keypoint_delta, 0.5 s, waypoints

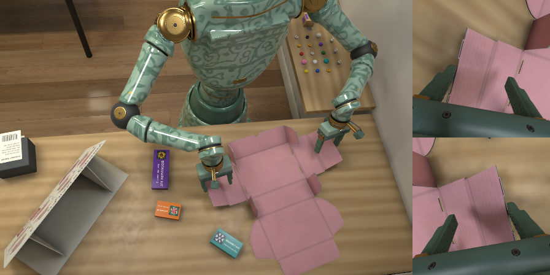R 115 1167 365, 19 95 -25, -95 11 -30, 80. L 526 1165 520, 2 95 -32, -91 -12 -40, 80. Base. Camera 1243, 6 91 42, 100 -7 0

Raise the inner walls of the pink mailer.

R576437507466506537550506555 L438437455501507551427505509 B500500500
